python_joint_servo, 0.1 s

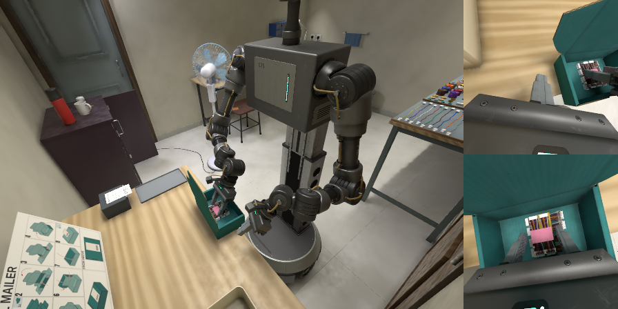R joints 28 7 -70 95 -17 -89 90, 457 14 849, 50 -3 -87, -6 -100 0, 58. L joints -6 13 2 119 -56 -56 41, 461 207 901, 63 -30 -72, -43 -90 0, 0. Torso joints 869. Base. Camera 690 583 1584, -41 -69 -60, -83 56 -8
right.servo_j([0.496, 0.115, -1.222, 1.652, -0.301, -1.560, 1.574])
right.gripper.move(0.058)
left.servo_j([-0.101, 0.219, 0.042, 2.086, -0.977, -0.983, 0.710])
left.gripper.move(0.000)
torso.move(0.869)
base.move(0.000, 0.000, 0.000)

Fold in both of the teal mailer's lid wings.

right.servo_j([0.494, 0.113, -1.214, 1.657, -0.302, -1.567, 1.566])
left.servo_j([-0.096, 0.223, 0.043, 2.092, -0.997, -0.986, 0.733])
torso.move(0.892)
